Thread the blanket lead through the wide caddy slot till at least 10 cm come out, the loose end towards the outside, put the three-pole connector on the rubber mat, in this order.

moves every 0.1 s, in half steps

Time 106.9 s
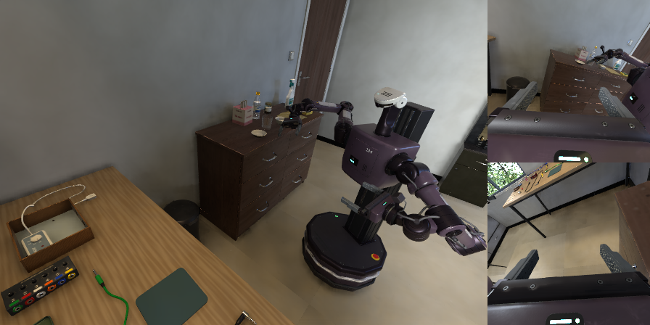C532 R572646579467550420424535554110e677617639 L606631423448507585582475552110e707658394

R502498501 L502498501
R502496501 L502496501
R502488499e498488501 L502488499e500488500
R500478500e498476501 L502476499e500476500
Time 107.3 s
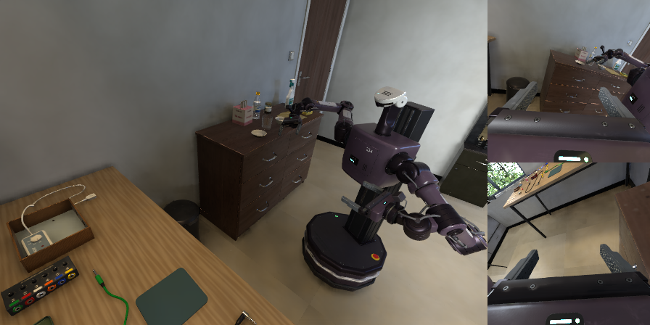C532 R572644579467550420424535554110e677616639 L606629423448507585582475552110e707657394

R501468502e498466501 L502466501e500466500
R502458501e498462501 L502458501e500460500
R502448499e498458501 L502450501e498454499
R502448499e498458501 L502448501e498454499
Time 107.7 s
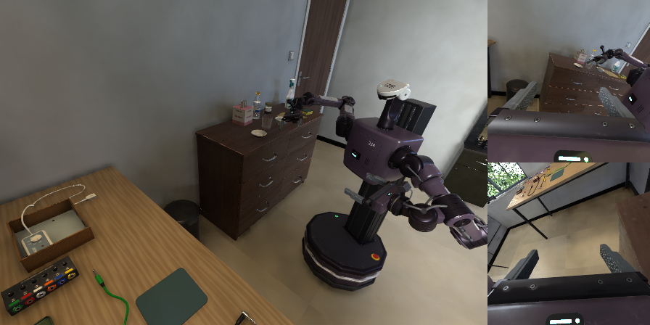C532 R572634579467550420423535554110e677608639 L607619423449507585582475552110e706648394

R502454501e498458501 L500454500e499456498
R502460501e498460501 L500460500e500458500
R501460502e498458501 L502460501e500458500
R502458501e498458501 L502458501e500458500
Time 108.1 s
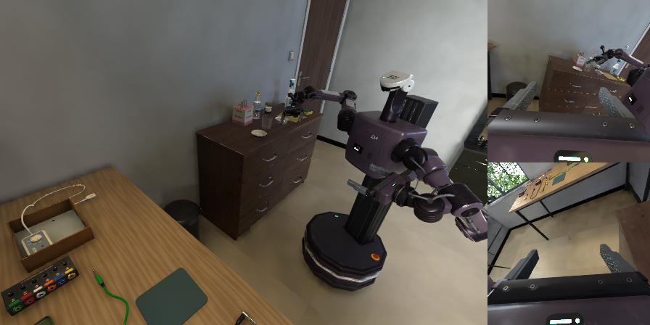C532 R572625579467550420424535554110e677598639 L606610423449507585582475552110e706639394

R502458501e498458501 L502456501e500458500
R502456499e498458501 L502456501e500458500
R502456499e498458501 L502456501e500458500
R502458499e498458501 L502458499e500456500
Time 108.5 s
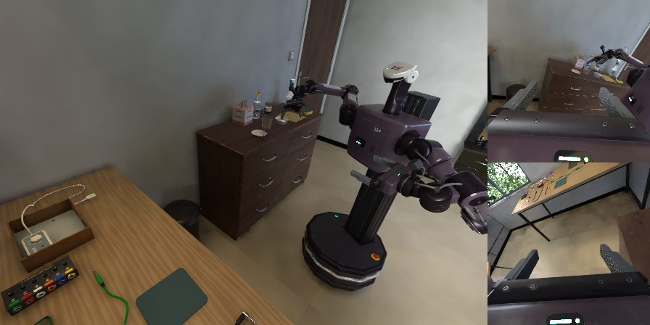C532 R572615579467550420424535554110e677589639 L606600423448507585582475552110e706629394

R502460501e498456501 L502458499e500456500
R502458501e498456501 L502456501e500456500
R501452502e498456501 L502454501e500456500
R501454502e498456501 L502456501e500456500
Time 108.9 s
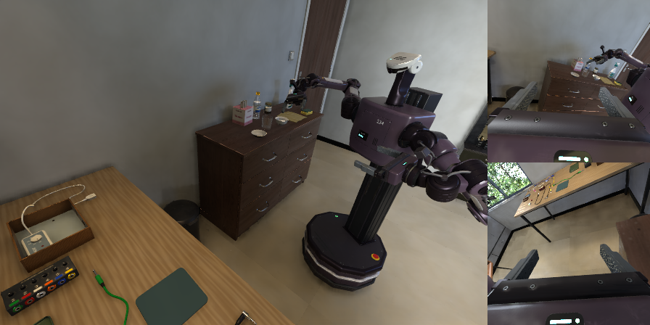C532 R572605579466550420423535554110e677579639 L606591423449507585582475552110e706620394

R502458501e498456501 L502456501e500456500
R502458499e500456500 L502458501e500456500
R502462499e500458500 L502462501e500460500
R502472501e498462501 L502472499e502464501
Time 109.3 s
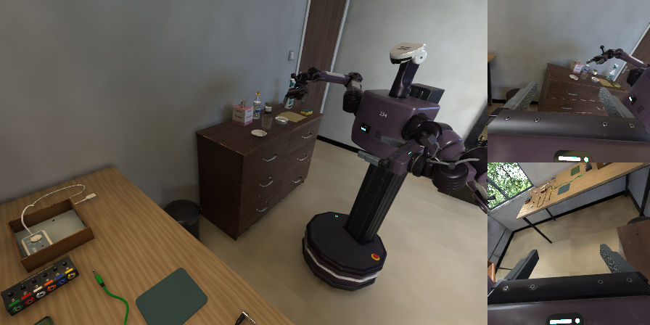C532 R572597579467550420424535554110e677570639 L606582423449507585582476552110e706611394

R502484501e498476501 L502484499e502478501
hold
hold
L502496501
hold
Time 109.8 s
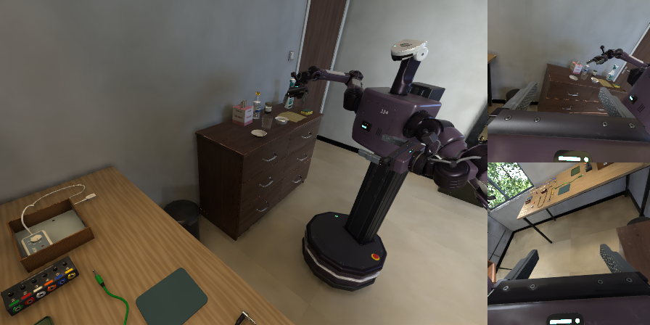C532 R572596579467550420424535554110e677567639 L606581423449507585582475552110e707608394

hold
hold
B503499501
B507499501
B512498502
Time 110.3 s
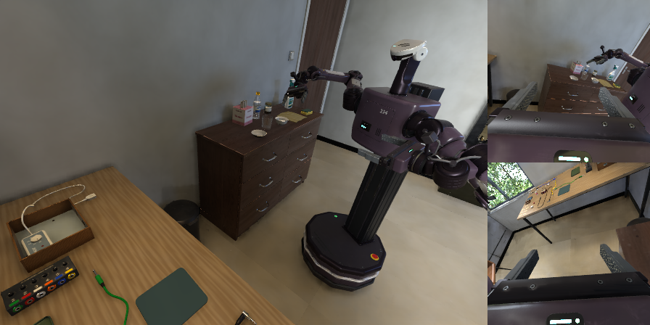C532 R570596578467550420423535554110e676567638 L605581422448507585582476552110e706608394

B516497503
B520496504
B524495505
B528494506
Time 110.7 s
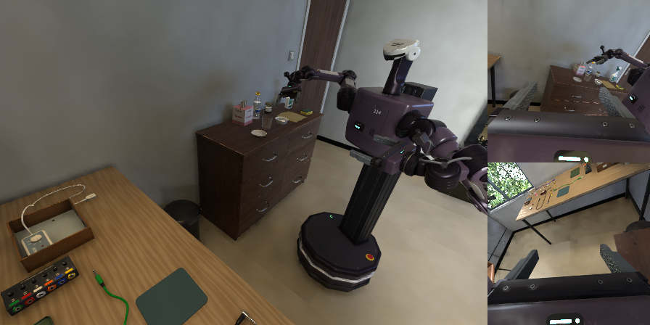C532 R560596575468550420423535553110e665567637 L597581420447507585581475553110e698608393

L501498502 B532493506
B535493507
B539493508
B542492509
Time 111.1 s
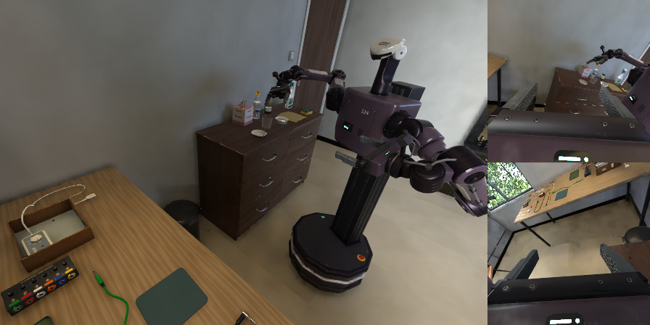C532 R542596570470550419421535551110e647567634 L583581415445507583580476555110e686608391

B546491509
B549490510
B551490510
B553490511
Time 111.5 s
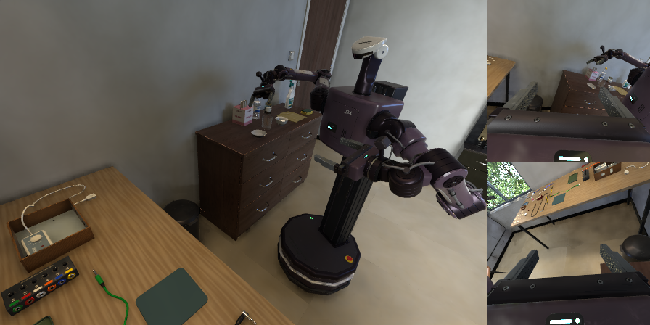C532 R518596562472550418420535549110e622567629 L564581409443507582578475557110e668608387

B556489511
B558489511
B559489512
B561488512
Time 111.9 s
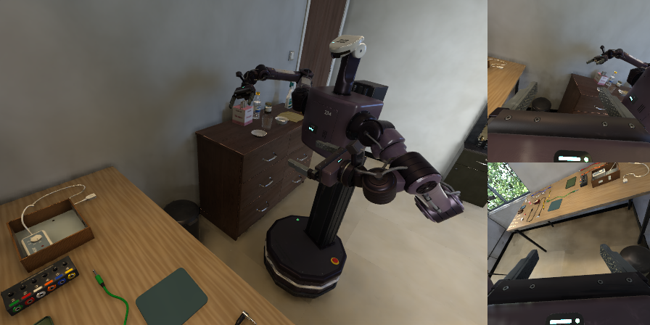C532 R491596551475550417418535546110e593567623 L542581400440507579576475560110e647608382

B562488512
B562488513
B563488513
B563488513
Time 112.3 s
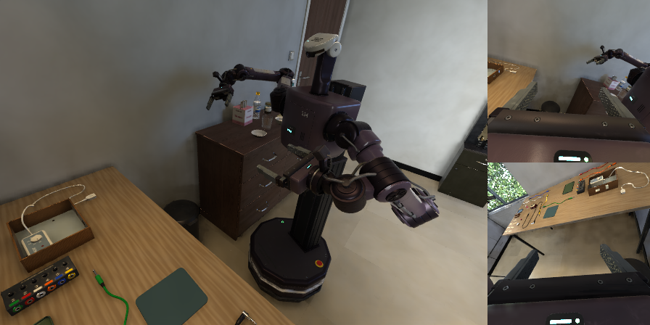C532 R462596539478550416417535542110e562567614 L519581390437507577574475563110e625608377

B563488512
B563488512
B562488512
B561488513
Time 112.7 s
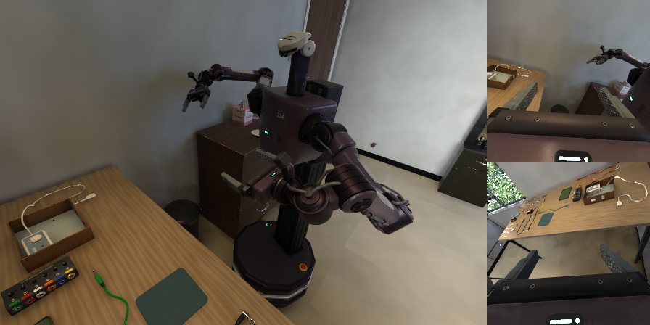C532 R434596525482550415415535539110e530567605 L496581378434507575571475566110e602608369

R502498501 B560488512
B558489512
B556489511
B554489511
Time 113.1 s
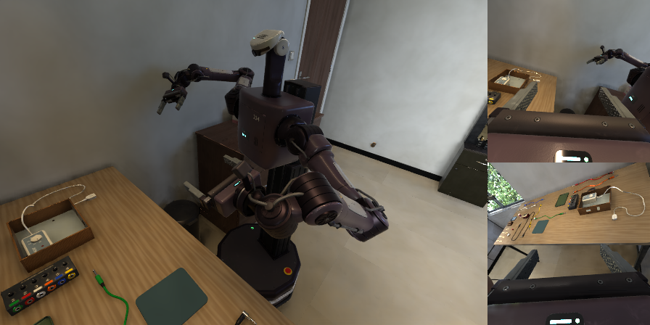C532 R408596512485550415414535536110e501567594 L475581367431507572569475568110e582608362

B552490510
B549491510
B546491509
B543491509
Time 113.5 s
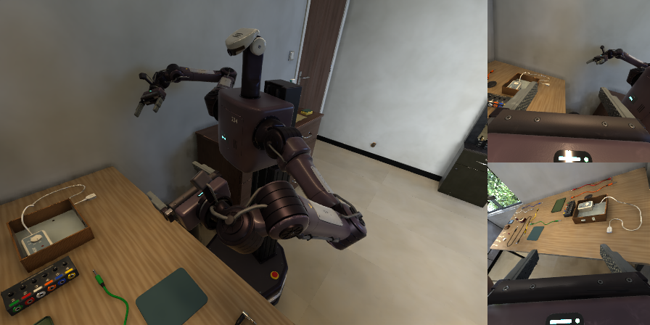C532 R387596500487550414413535533110e477567585 L459581358429507570567475570110e565608355

B540492508
B536493507
B532494506
B529494506
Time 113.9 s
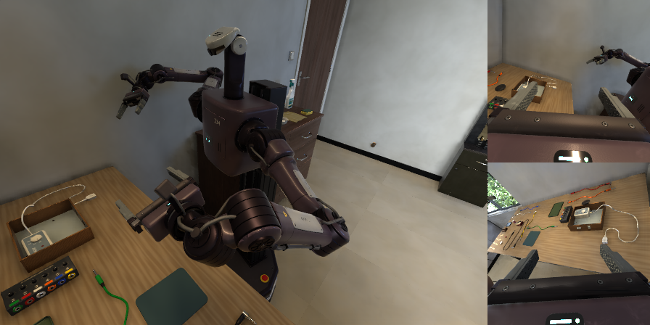C532 R372596491489550414412535532110e459567578 L446581350428507569565475572110e552608350

B525495506
B521496504
B517497503
B513497503
